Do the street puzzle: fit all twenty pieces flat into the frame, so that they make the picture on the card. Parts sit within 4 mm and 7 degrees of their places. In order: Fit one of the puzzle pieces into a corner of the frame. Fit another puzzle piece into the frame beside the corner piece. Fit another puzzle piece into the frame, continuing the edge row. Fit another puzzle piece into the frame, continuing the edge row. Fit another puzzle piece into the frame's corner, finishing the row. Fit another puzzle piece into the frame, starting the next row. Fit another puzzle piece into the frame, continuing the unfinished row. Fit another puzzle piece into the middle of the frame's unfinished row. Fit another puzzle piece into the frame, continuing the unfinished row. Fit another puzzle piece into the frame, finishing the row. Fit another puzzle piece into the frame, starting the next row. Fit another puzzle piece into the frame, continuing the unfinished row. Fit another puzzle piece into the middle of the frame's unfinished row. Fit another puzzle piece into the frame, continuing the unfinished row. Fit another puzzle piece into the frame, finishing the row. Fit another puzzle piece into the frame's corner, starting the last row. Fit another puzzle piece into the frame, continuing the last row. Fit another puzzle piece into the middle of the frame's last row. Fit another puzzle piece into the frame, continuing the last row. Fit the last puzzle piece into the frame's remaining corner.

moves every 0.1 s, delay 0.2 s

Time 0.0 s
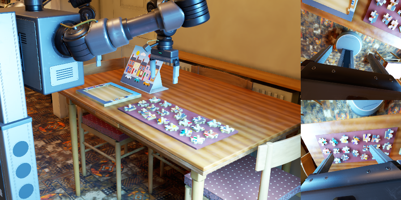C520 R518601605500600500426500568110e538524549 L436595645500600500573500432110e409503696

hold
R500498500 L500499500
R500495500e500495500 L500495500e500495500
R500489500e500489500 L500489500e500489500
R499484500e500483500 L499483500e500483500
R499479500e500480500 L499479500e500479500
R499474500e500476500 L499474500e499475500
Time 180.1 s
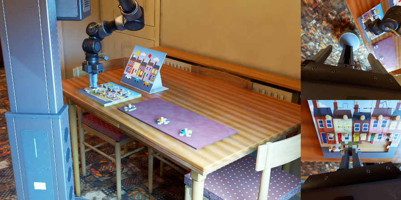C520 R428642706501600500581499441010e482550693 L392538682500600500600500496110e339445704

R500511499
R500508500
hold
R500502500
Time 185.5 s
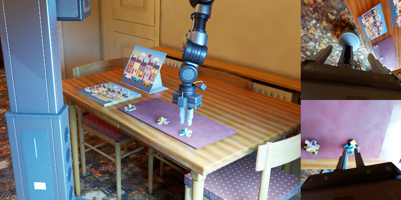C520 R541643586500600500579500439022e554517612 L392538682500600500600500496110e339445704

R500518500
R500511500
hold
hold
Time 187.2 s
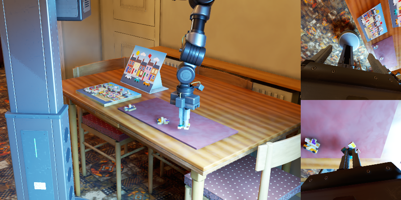C520 R538642587500600500580500440010e554518612 L392538682500600500600500496110e339445704

R444497533500489501500
R440498536500488500500
R440498538500488500500
R439498540500488500500e491528519
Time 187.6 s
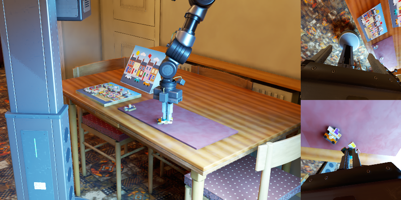C520 R519641598500600500587500451010e554518614 L392538682500600500600500496110e339445704

R441498542500487500500
R442498544500487500500
R445499545500487501500
R446500546500488501500
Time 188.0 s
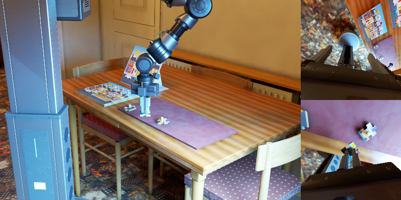C520 R496640614500600500594500467010e551528621 L392537682500600500600500496110e339445704

R449500548499488500500e464538566
R450500551499487500500e452537581
R455500554500487499500e443530585
R457501555499487498500e440523578
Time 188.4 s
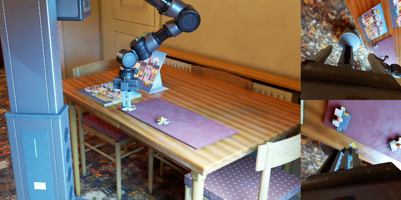C520 R475640633499600501599501483010e542542637 L393537682500600500600500496110e339445704

R459502557499488498500e440512568
R460502558499488498500e445504558
R461503559500488499500e452497549
R461502561500487500500
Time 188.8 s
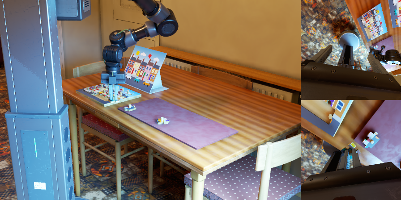C520 R459640654500600500600500501010e521551667 L392538682500600500600500496110e339445704

R464502561500488500500
R466502561500488500500
R469502557500489500500
R473501549500490500500
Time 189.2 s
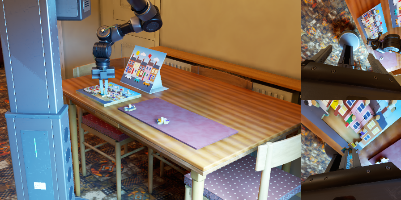C520 R445641678500600500598500517010e503549684 L392538682500600500600500496110e339445704

R480501538500493501500
R487502526501495501500
R492505516501497500500
R497508506
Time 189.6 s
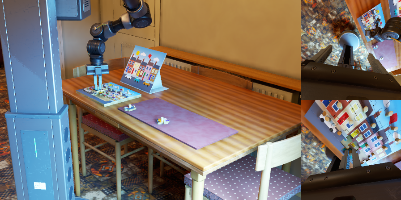C520 R435642696500600500596500529010e491546692 L392538682500600500600500496110e339445704

R499511502
R500511500
R500509499
hold
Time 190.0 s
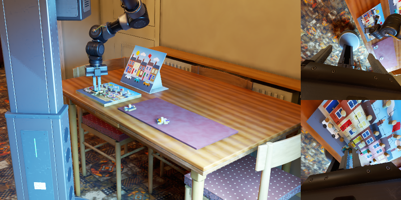C520 R434645699500600500595500531010e488547693 L392538682500600500600500496110e339445704

hold
hold
R500501500
R500503500
R500505500
